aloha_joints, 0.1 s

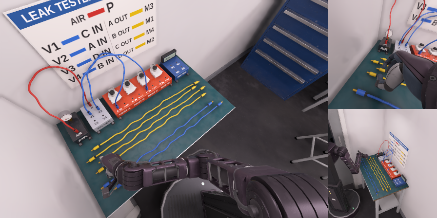R joints -2 18 1 112 -9 -69 77, 475 -282 876, 44 20 -88, 49 -87 5, 10, tips 14 24 90, 15 56 92, 5 36 62, -8 33 55, -18 33 50. Torso joints 747. Base. Camera 270 -212 1525, -7 -44 -89, -100 8 4
[-0.043, 0.313, 0.009, 1.958, -0.153, -1.212, 1.343, 0.12, 0.014, 0.024, 0.090, 0.015, 0.056, 0.092, 0.005, 0.036, 0.062, -0.008, 0.033, 0.055, -0.018, 0.033, 0.050, 0.747, 0.000, 0.000, 0.000]

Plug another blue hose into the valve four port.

[-0.068, 0.333, -0.092, 1.932, -0.156, -1.200, 1.391, 0.12, 0.014, 0.023, 0.090, 0.015, 0.056, 0.092, 0.005, 0.037, 0.062, -0.008, 0.033, 0.055, -0.018, 0.033, 0.050, 0.747, 0.000, 0.000, 0.000]
